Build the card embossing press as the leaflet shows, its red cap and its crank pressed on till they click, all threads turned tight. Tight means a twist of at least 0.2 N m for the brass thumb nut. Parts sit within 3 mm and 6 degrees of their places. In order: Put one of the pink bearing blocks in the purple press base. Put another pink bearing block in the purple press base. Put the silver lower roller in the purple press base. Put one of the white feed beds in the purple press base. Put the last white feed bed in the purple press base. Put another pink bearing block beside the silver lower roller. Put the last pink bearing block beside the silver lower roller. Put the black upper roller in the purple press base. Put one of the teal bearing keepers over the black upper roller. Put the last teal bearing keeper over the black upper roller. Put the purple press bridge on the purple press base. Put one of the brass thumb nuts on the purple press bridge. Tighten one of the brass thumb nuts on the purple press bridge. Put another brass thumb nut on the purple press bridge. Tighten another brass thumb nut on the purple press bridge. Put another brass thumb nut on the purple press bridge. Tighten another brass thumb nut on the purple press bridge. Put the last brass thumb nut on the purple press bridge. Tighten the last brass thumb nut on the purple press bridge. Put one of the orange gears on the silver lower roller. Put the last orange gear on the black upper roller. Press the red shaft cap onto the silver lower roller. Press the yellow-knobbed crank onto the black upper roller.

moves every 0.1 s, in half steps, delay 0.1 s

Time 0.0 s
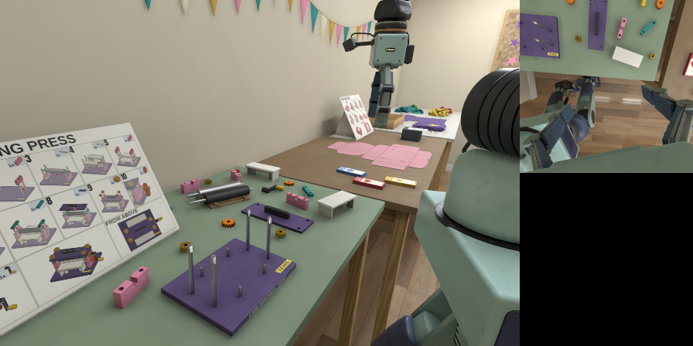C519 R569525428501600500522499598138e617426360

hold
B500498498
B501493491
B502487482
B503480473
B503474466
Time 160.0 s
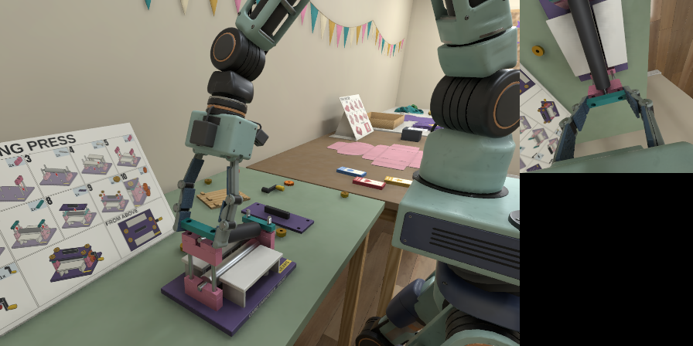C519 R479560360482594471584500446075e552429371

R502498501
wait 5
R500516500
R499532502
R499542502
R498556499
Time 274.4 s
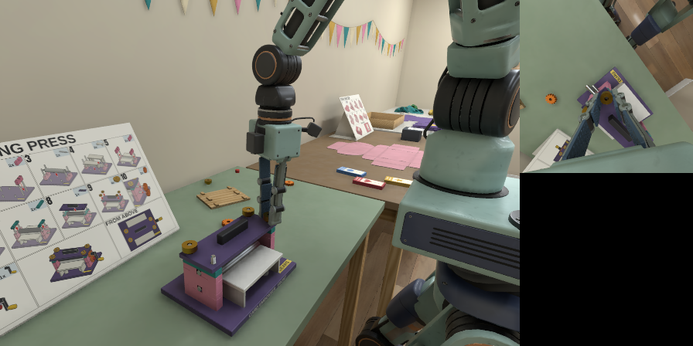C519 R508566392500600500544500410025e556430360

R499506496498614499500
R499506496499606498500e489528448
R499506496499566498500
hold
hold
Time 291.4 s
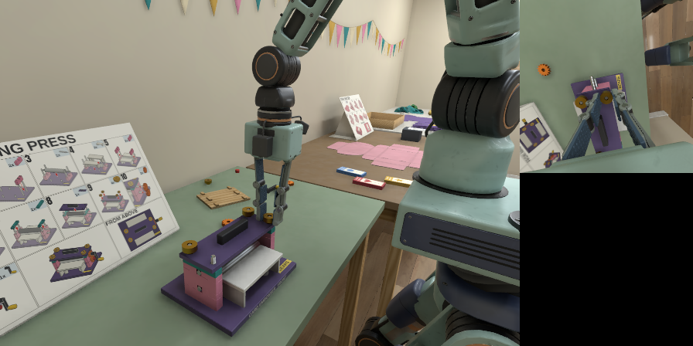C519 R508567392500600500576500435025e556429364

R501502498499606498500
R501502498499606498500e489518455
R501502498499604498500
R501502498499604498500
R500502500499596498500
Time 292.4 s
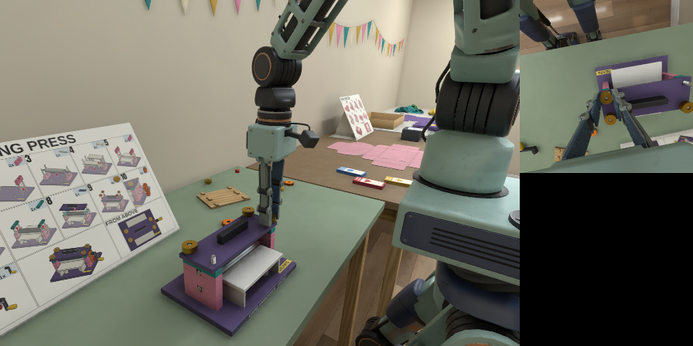C519 R508567392500600500454500411025e554435349

R500502500500464500500
R500502500500430500500
R500500500499404502500
R500500500499390502500
R500498500501390502500
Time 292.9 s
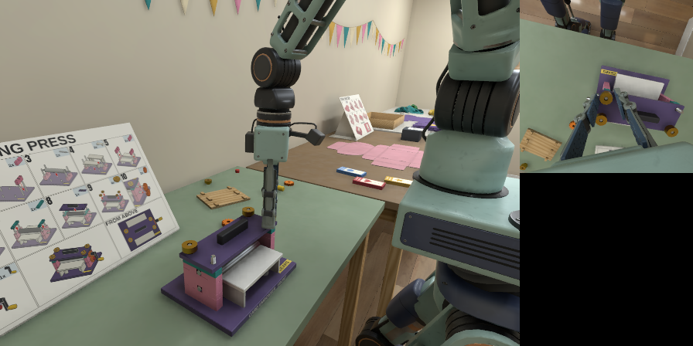C519 R508567391500600499500499400037e554432355

R500498500501388502500
R502500501500390500500
R500500500500390500500
R500500500499390502500
R500498500501388502500
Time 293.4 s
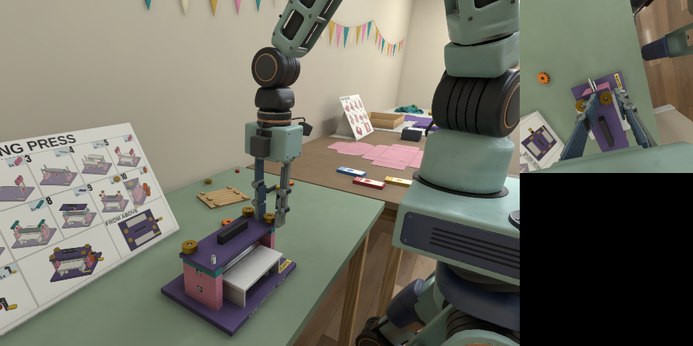C519 R508567391500600500591500458037e556427368

R500498500502388501500
R500500500500388500500
R500500500500388500500
R499500502499390502500
R500500500499390502500e503498518
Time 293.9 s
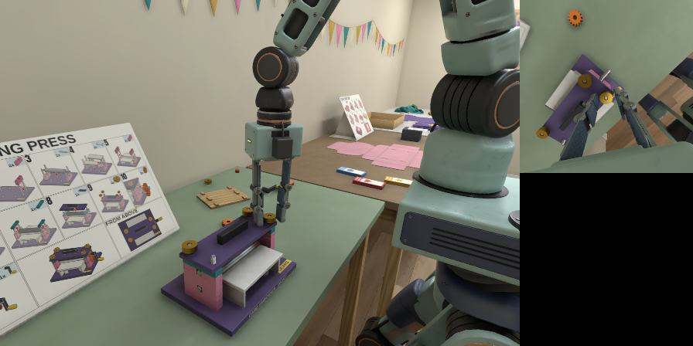C519 R508567391500600500587500549037e557426374

R500500500500388500500
R501500498502388501500
R500500500502390501500
R500500500500390500500
R500500500500390500500
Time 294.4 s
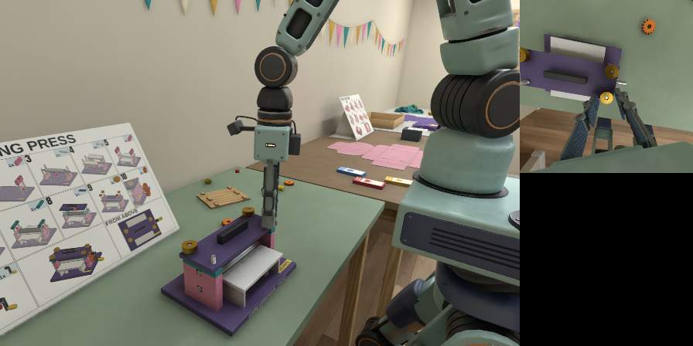C519 R508567391500600500502500600037e558425380

R500500500500388500500
R500500500499388502500
R499500502499398502463
R500500500500440500500
R501500498500494500500
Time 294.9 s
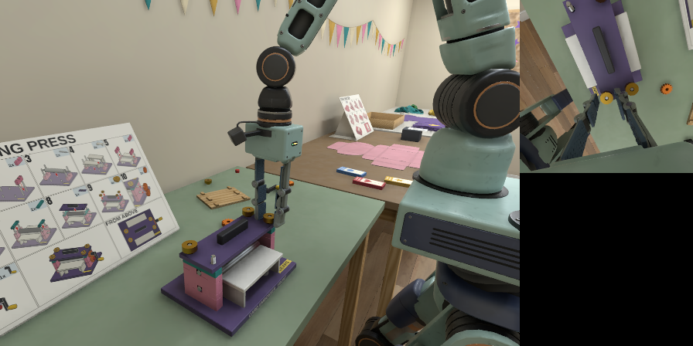C519 R508567391500600499416500555034e559425386

R501500498500548500500
R501500498500588500500
R501500498500604500500
R501500498498606499500
R501500498498606499500
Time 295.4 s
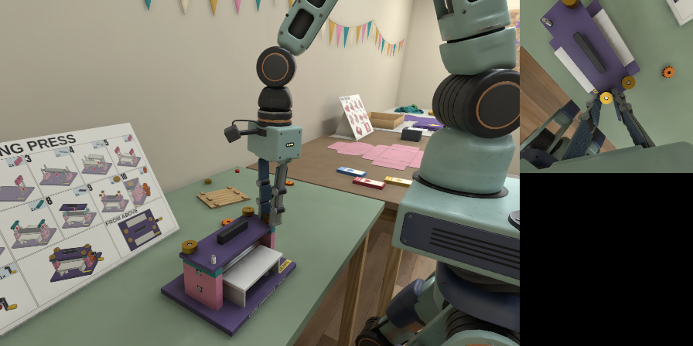C519 R508567391500600500450500586025e559425384

R501500498498608499500e496502474
R500500500498608499500
R500500500499606498500
R500500500499604498500
R500500500498604499500
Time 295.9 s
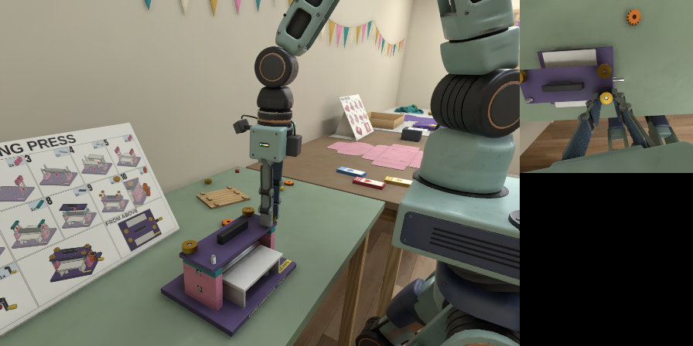C519 R508567391500600500545500589025e558426377

R500500500500606500500
R500500500500608500500
R500500500498606499500
R500500500498604499500e497508468
R500500500500606500500
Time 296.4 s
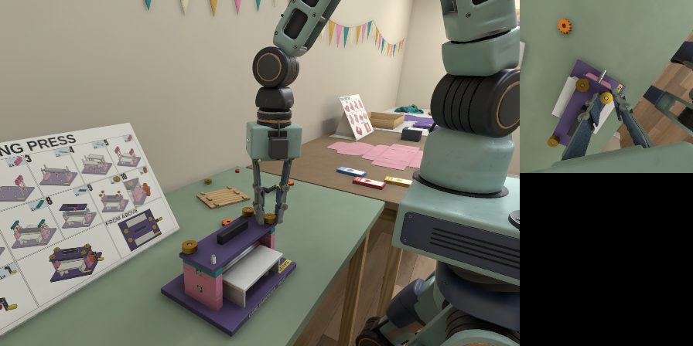C519 R508567391500600499600500503025e557427370

R501500498501606498500
R500502500499604498500
R500502500499606498500
R502502501499608498500
R502502499501604498500
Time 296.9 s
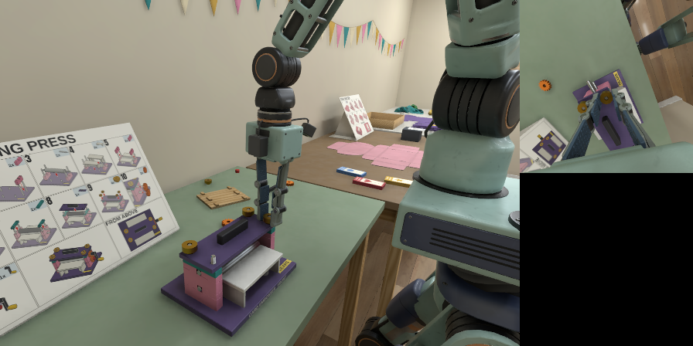C519 R508567392500600499564500424025e556429363

R502502499501604498500
R501502498499598498500e489520453
R500502500499562498500
hold
hold
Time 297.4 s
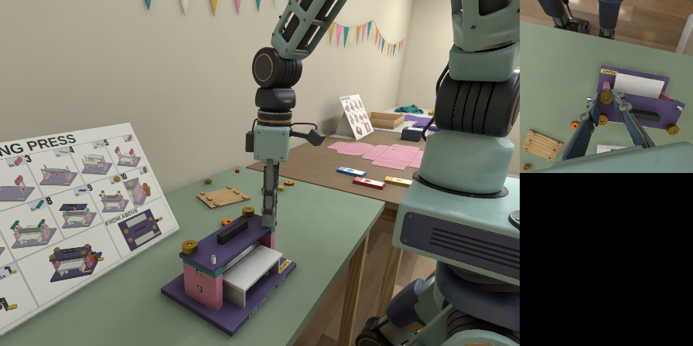C519 R508567392500600500485500401025e554433353

R501502498500500500500
hold
hold
R501502498500484500511
R501502498500464500500
R502502499500440500500
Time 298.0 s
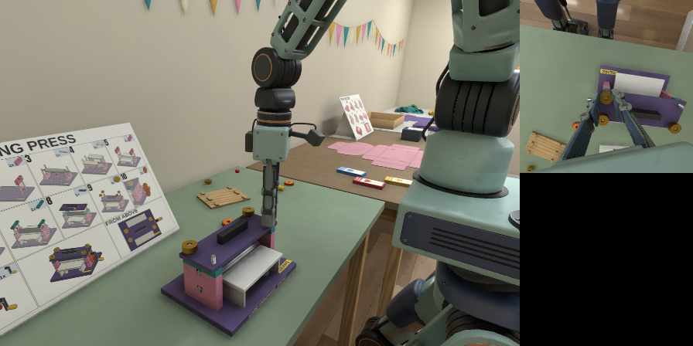C519 R508567392500600500487500401025e554433353

R499498502500422500500
R499498502499414502500
R499500502499420502463
R500500500500458500500
R500500500500496500500
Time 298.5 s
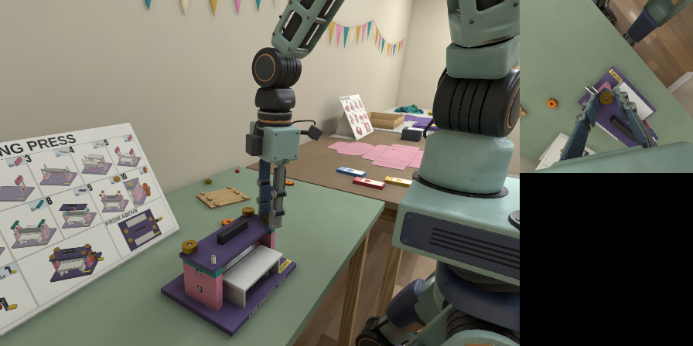C519 R508568392500600500555500416030e555429361

R501500498500536500500
R501500498500558500500
R501500498500544500500
hold
hold
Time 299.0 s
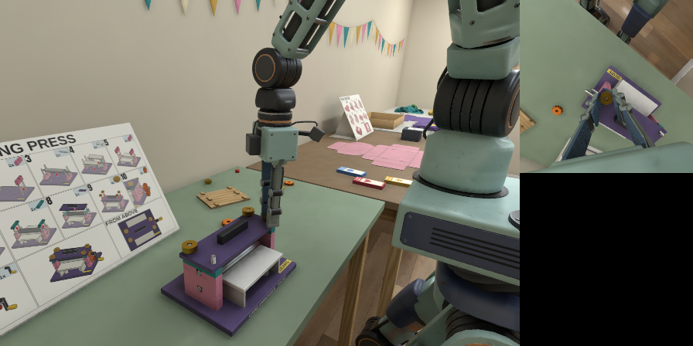C519 R508568392500600500530500405025e555430359

R500500500498536499500
R500500500499568498500
R500500500501552498500
R498500499500520500500
hold
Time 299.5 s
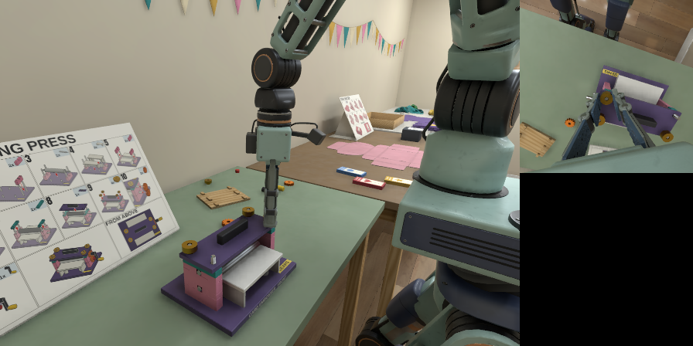C519 R508568392500600500497500400025e554432355

hold
R500500500500544500500
R500500500498582499500e493520460
R500500500501560498500
R500500500501524498500
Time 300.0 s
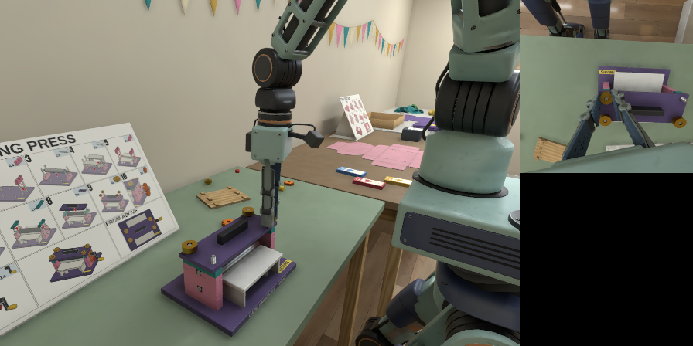C519 R508568392499600500467499406024e554434351

hold
hold
R500500500500502500515
hold
hold
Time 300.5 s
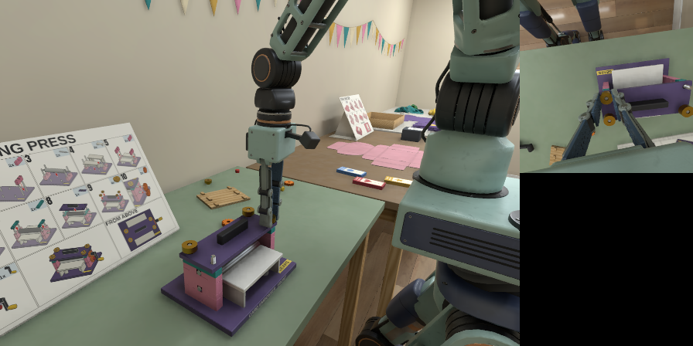C519 R508568392500600500458500409030e553435349

hold
hold
hold
R500474500
R500454500500494500500
R502464499500458500500
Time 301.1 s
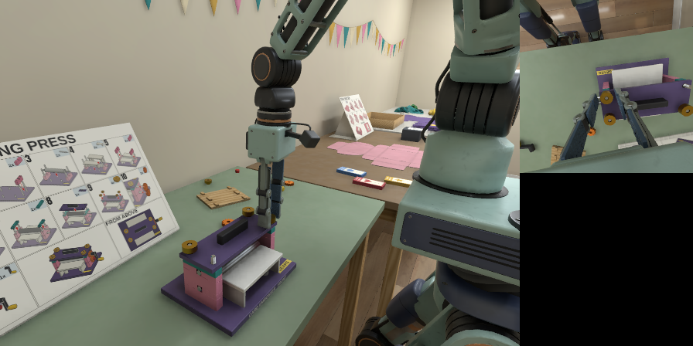C519 R508566392500600500457500410039e555434349

R500488500500420500500
R499500502500406500500
R500500500499402502500
R500498500499398502500
R500498500499400502500
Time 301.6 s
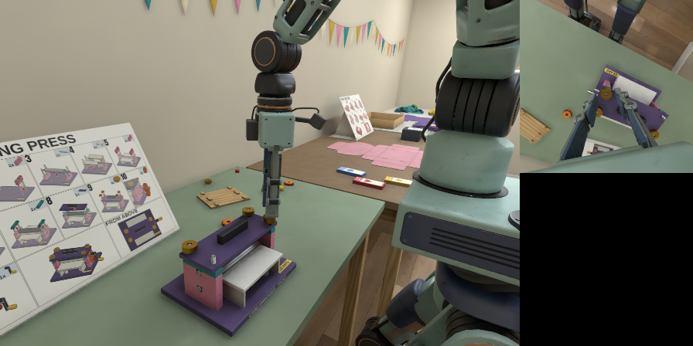C519 R508561391500600500523500403039e560428358

R500500500500402500500
R500500500502400501500
R500500500501402502500
R500500500499400502500
R500500500500402500500
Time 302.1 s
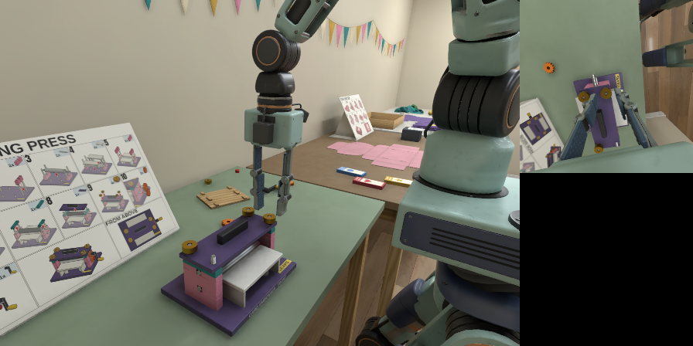C519 R508561391500600500592500461039e562425368

R500500500500400500500
R500500500500398500500
R499500502499400502500
R500498500499400502500
R500498500502400501500
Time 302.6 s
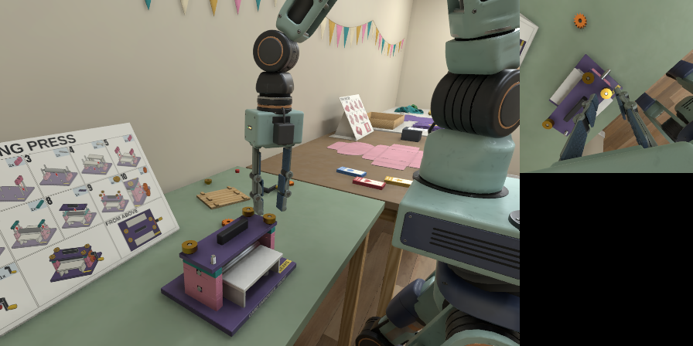C519 R508561392500600500586500550039e562424374

R500500500502402501500
R499500502500404500500
R496496511500434500500
R489490524501466498506
R481488542499476496500e482506505
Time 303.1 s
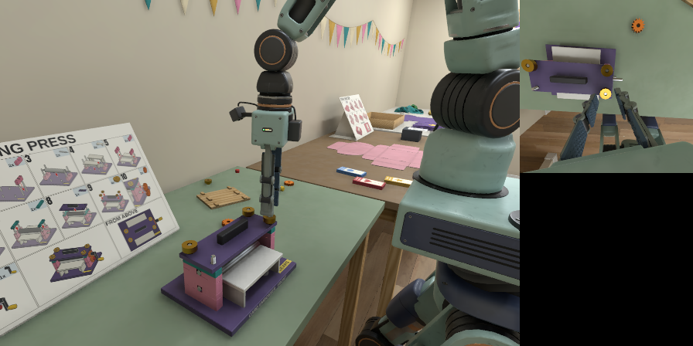C519 R508561392500600500521500598039e563423379

R473490561499470496500
R468494572499466496500
R466494577500462494500
R465498575502462494500
R465500575504462495500
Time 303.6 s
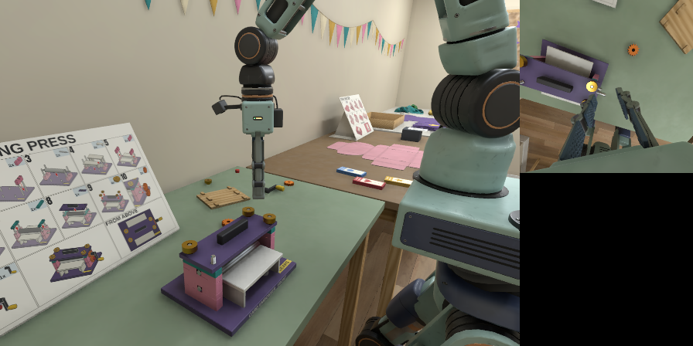C519 R501558409505600500492501600045e555427383

R465504575504462495500
R465506575504462495500
R465508575504462495500
R465510573503464497500
R465512575503462497500
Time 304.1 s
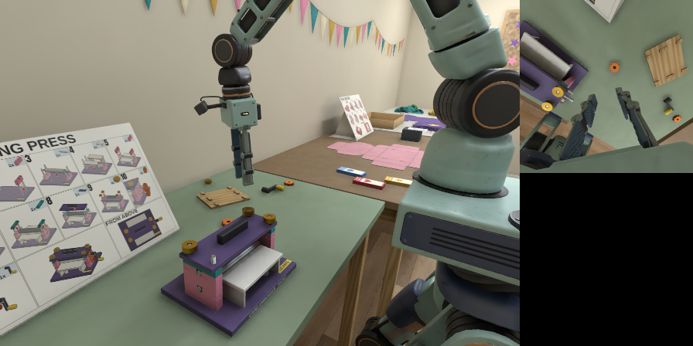C519 R491559429510599504457500590045e543434391

R464512577506462495500
R465514575506462495500
R465514575505462497500
R465514575507462498500
R465514573507464498500e473536527
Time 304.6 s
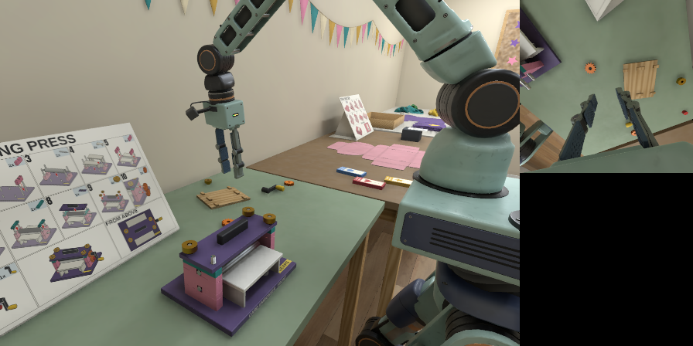C519 R481563452512599512426501567045e532445403

R463516572507464498500
R465516575507462498500
R465516575506462500500
R465516573508462500500
R465516575508462500500
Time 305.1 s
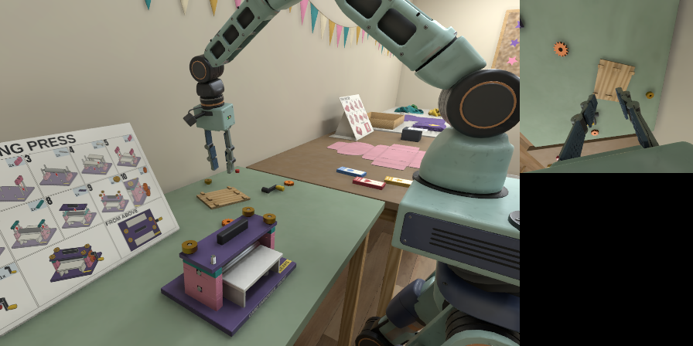C519 R472567470510597520409501541045e527454411

R465516573506462500500
R465518575508462500500
R465518575508462500500
R463520572508464502500
R465522573508464502500
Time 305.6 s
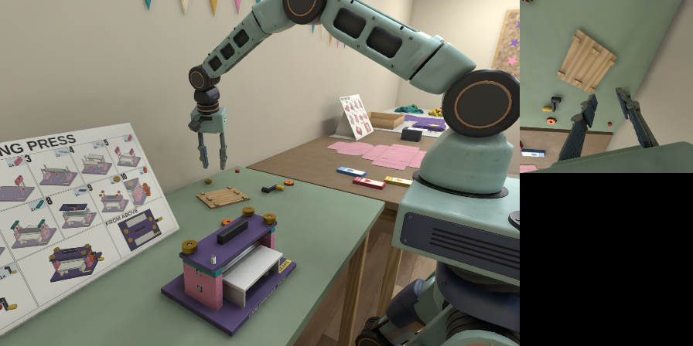C519 R463572490502596528400501505045e524465423

R466524569508464502500
R471524562507466504500
R477522547505474504500
R484518531503482503500
R492510512
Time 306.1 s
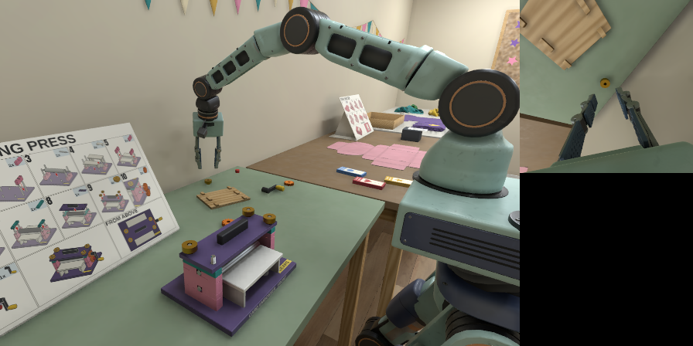C519 R455578507492594532403500475045e525479434

R497504503502496501500
hold
hold
R502512499
R502528499
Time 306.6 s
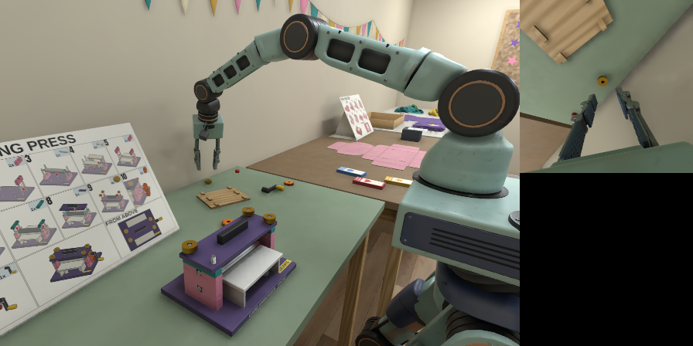C519 R454580509490594533404500470045e525481435

R504540501
R502544501
R502540501
R500534500500502500460
R500520500500502500460
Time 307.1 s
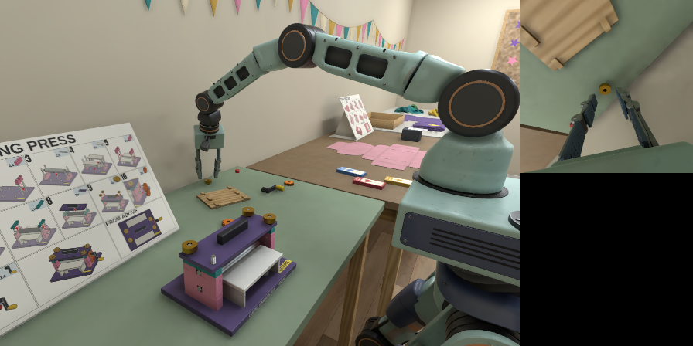C519 R455590509490594533404500470045e524486436

R500508500500500500460
R500502500500498500467
hold
hold
R500484500
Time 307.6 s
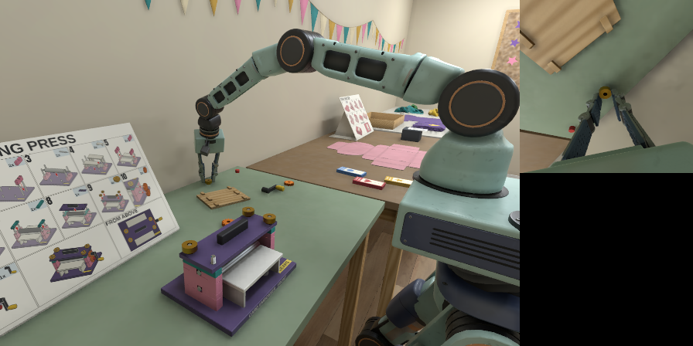C519 R455592509490594533404500471024e523488436

R502468494
R507452469499492502500
R514450435500484500500e514404462
R519452410500478500500e517394451
R523460396499476498500
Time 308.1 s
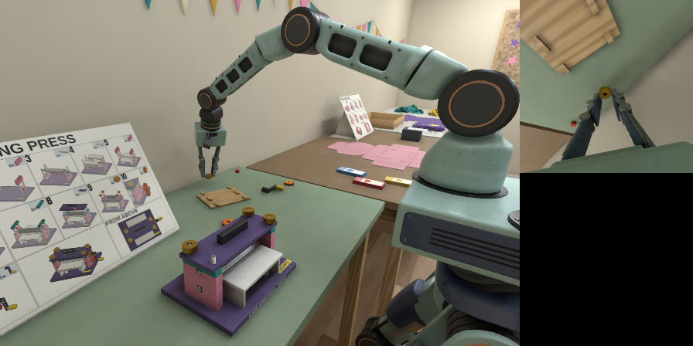C519 R456584502487594532406499465024e526475432

R526470395497476497500
R526472393497476497500
R525472392499474498500
R525474392499474498500
R526476393499474498500
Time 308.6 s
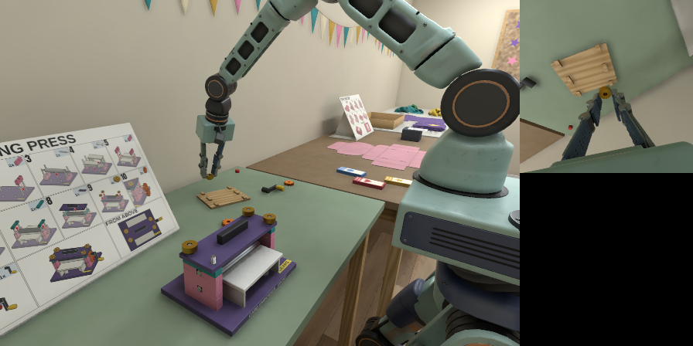C519 R462574474481594528417500444024e533451419

R527476391498474499500
R525476391500474500500
R525476391500474500500
R526478395499476498500
R526478393499474498500
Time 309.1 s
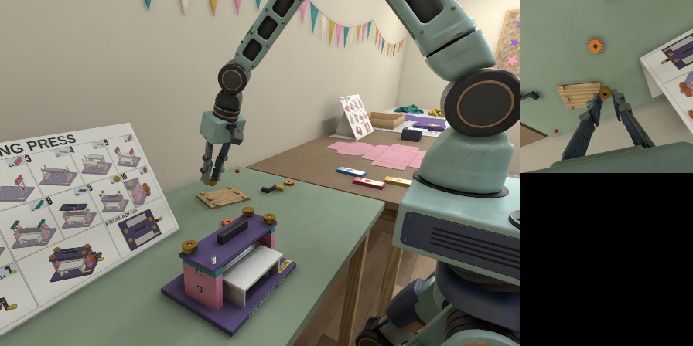C519 R469568444474594523433500426024e543437406

R525478391500474500500
R525478391500474500500
R526480393498474499500
R525478391498474499500e540476458
R525478391500474500500e538480457
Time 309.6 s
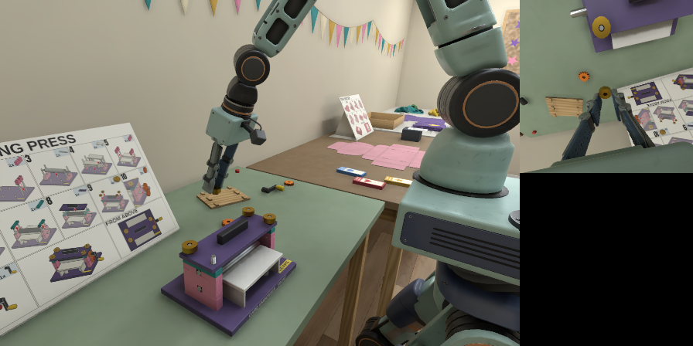C519 R476562415470594516453500412024e553428394

R525480391500474500500
R527482391498474499500
R526482393498474499500
R526484389501474498500
R525486391501476498500
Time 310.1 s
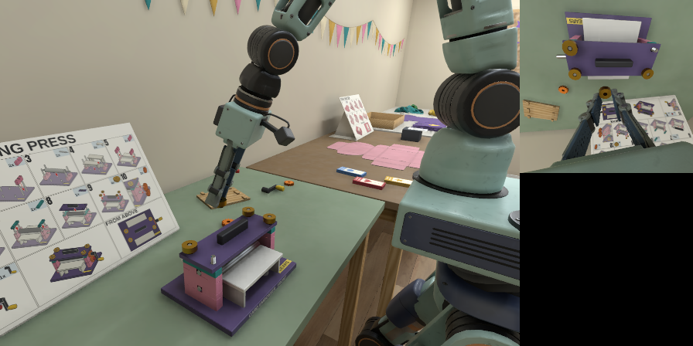C519 R483556385466594508476500403024e564423385

R526490393498476499500
R525492399498476499500
R518500422498480499500
R509504449498488499500
R505506476498494499500
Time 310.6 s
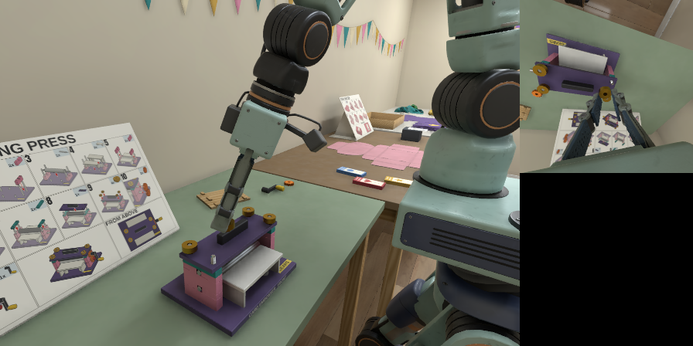C519 R489553359466594502497500400024e568422379

R502502492
hold
hold
hold
hold
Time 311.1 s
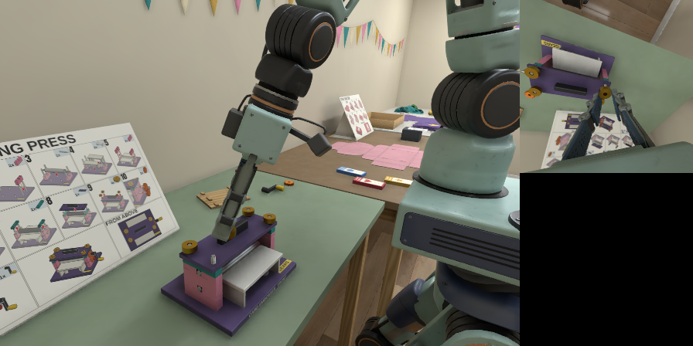C519 R489554355466594500499500400024e567422379

hold
R498504501
R494510500
R485514500
R479516500
R479518500
R481518500502500501500
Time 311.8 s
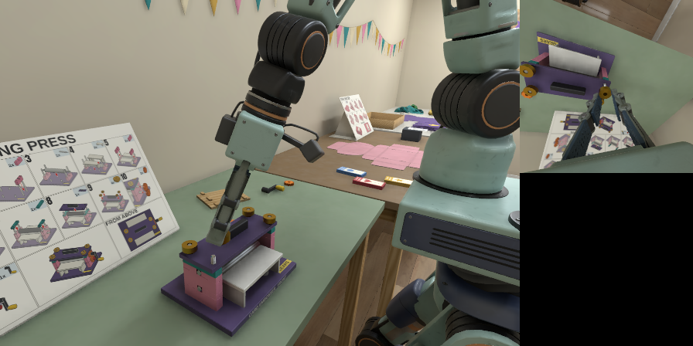C519 R487557356466594500499500400024e563424378

R487520500
R496522501500500500500
R499520502
R500514500
R500508500
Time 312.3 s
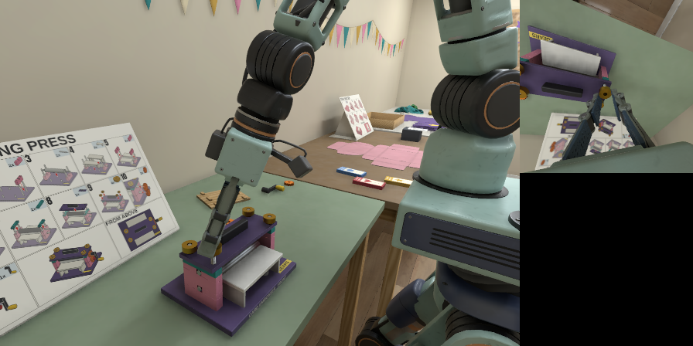C519 R484562356466594500499500400024e557426376

hold
hold
hold
R500506500
R500512500
R500510500
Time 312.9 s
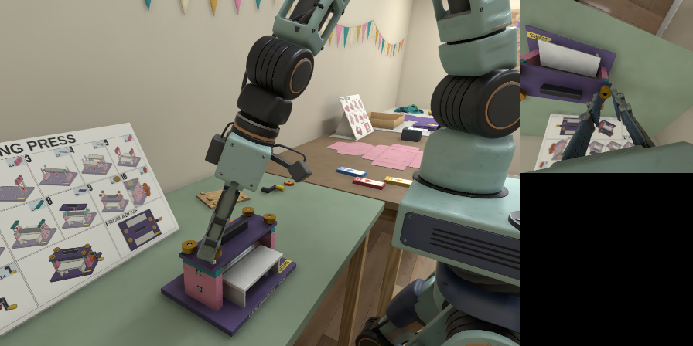C519 R484564356466594500499500400024e555427375

R502504501
hold
hold
R502500501500500500518
hold
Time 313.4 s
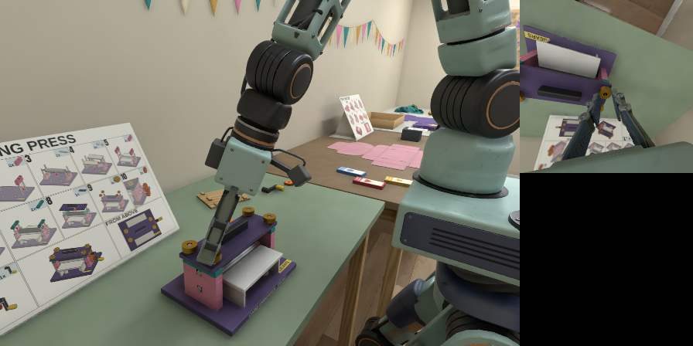C519 R484565356466594500499500400024e555427374

hold
hold
hold
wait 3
R499500502500500487500
R499500502499500475500
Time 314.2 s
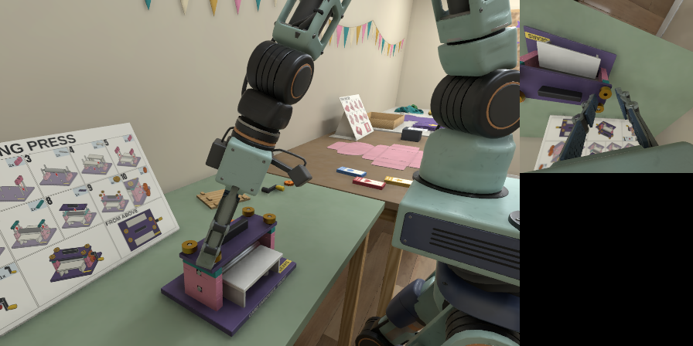C519 R484565356466594500499500400042e555427374

R498500501499500468500
R501502498499500468500e458524529
R503504497499500468500
R502506499499502470500
R502504501500520481500
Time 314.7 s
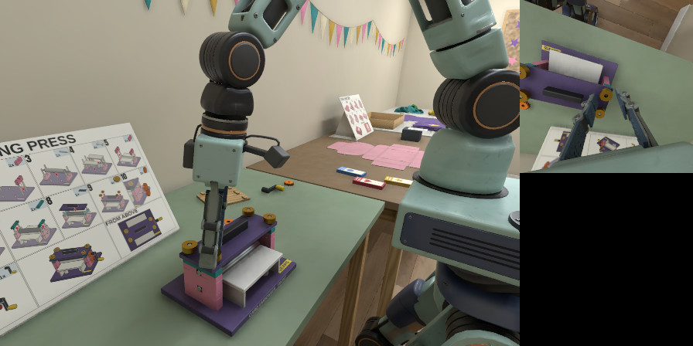C519 R484565356492600500499500400042e545433384

R500502500500536494500
R502500499500526500500
R500500500499510502500
hold
hold
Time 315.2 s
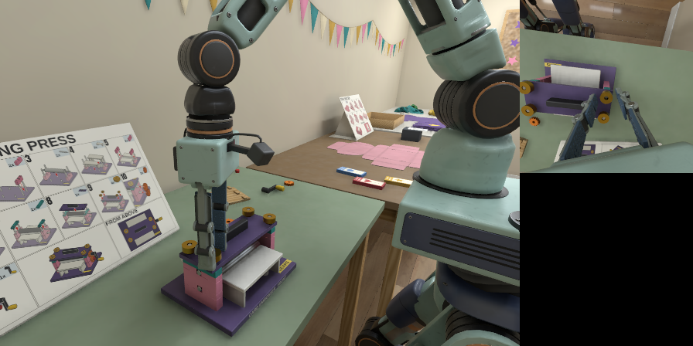C519 R484566356500600500481500402042e541435384

R500500500500500500460
R500500500500500500460
R500500500500500500460
R500500500500500500463
hold
